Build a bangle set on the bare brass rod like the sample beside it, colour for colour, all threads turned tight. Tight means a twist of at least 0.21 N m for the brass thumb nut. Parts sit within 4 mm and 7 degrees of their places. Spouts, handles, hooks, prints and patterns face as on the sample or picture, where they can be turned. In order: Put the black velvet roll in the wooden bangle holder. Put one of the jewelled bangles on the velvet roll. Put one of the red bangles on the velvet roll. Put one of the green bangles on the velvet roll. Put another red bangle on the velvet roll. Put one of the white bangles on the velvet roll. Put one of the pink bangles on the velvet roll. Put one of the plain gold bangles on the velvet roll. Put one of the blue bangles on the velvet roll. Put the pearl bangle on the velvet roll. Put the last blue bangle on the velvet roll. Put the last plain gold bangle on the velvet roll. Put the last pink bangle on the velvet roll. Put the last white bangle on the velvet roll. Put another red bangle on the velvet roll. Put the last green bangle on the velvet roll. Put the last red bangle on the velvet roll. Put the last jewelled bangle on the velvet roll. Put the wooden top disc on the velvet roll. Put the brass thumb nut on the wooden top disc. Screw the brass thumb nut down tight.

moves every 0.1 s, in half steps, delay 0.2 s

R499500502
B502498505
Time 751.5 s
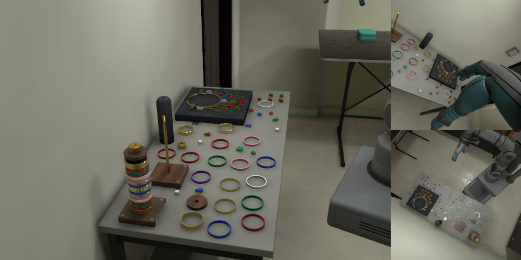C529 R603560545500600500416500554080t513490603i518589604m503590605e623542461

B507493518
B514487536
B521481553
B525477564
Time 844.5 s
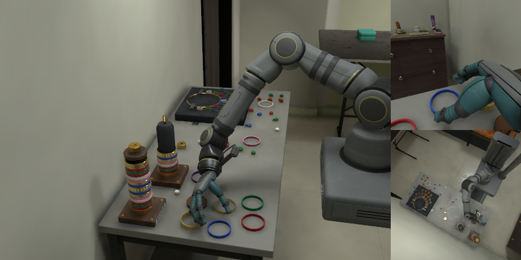C529 R509670449539567437421490440068t513499605i518580606m504580606e560587514

R505514495t500507500i500493500m500493500
Rt500502500i500499500m500501499
R500504500t500504500i500498500m500499499
Rt499506500i500498500m500499499
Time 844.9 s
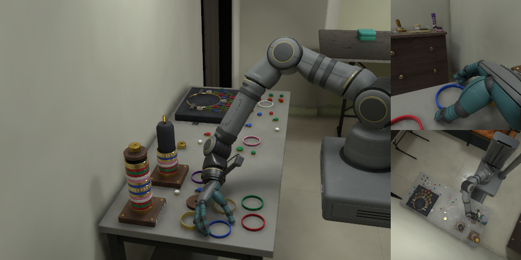C529 R511674447539567437421490440061t513502605i518576606m504577606e559589514

Rm500497500
Ri500497500m500497500
Rt498505500i500497500m500497500
Ri500497500m500496500
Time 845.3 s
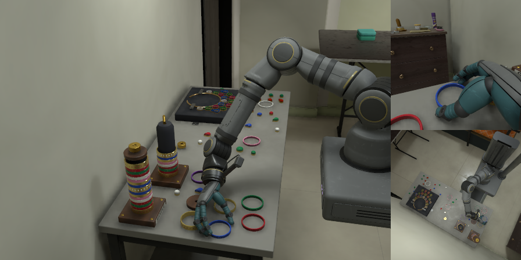C529 R511674447540567437421490440056t514507605i518574606m504577605e559589514

hold
R500498500t499505500i500498500m500496500
R500496500m500496500
R499492502
R499482504500502500500i500499500m500495500
R498466508500504500500
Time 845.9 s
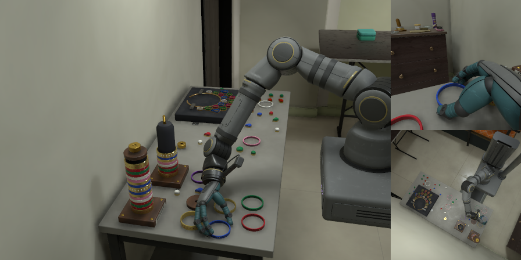C529 R511674447539567437421490440053t514508605i517570606m504576605e559589514

R491436518500510500500
R483410531500514500500
R475392545500518500500
R470388556500520500500
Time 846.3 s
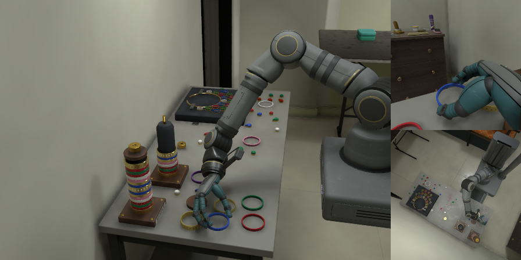C529 R509665449536567435418490444052t514508605i517570606m504576605e563581515

R463390566498520499500
R459396572498520499500
R456402577498520499500
R453406580500520500500
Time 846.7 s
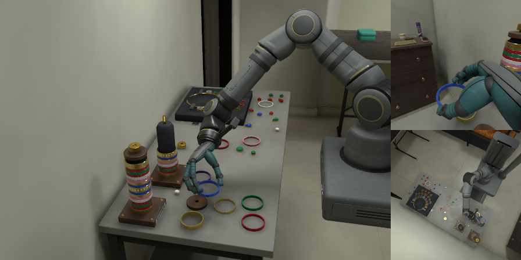C529 R503645460528567431412490454052t514508605i517570606m504576605e571569514

R451412586500520500500
R448416589500520500500
R447424593498520499500
R444430597500520500500
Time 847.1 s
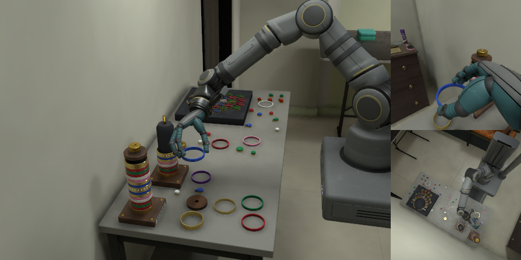C529 R494630474519567429407490466052t514508605i517570606m504576605e576564513

R442442604500520500500
R441454606500520500500
R445478599500518500500
R453496587499516502500
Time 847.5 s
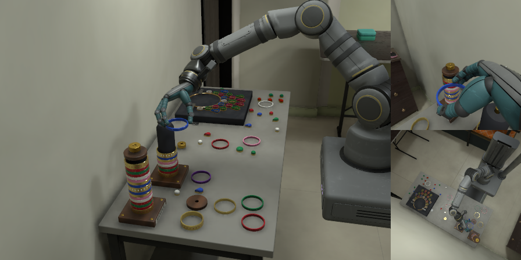C529 R484619492511567427403491477052t514508605i517570606m504576605e574566514

R465510565499512502500
R478512542499508502500
R490510522500504500500
hold
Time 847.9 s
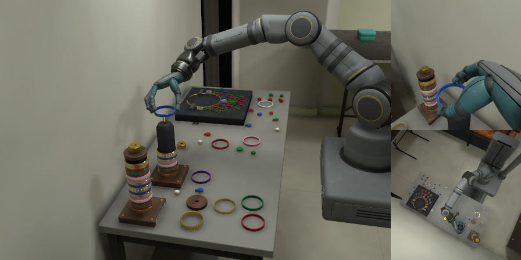C529 R476619504505567426402490485052t514508605i517570606m504576605e570573517

hold
Rt500505500i500499500
hold
R500500500
R501512498
R501528498
R501548498
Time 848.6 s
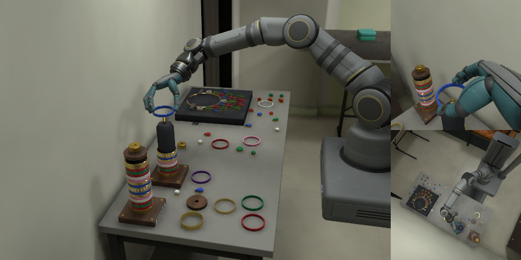C529 R476620505504567426402490485052t514508605i517569606m504576605e569574518

R500562500
R500576500
R500582500
R502580501
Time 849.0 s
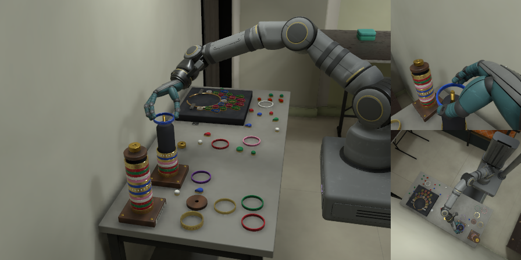C529 R476628505505567426402490485052t514508605i517569606m504576605e568578519

R502572501
R502558501
R500546500
R500532500
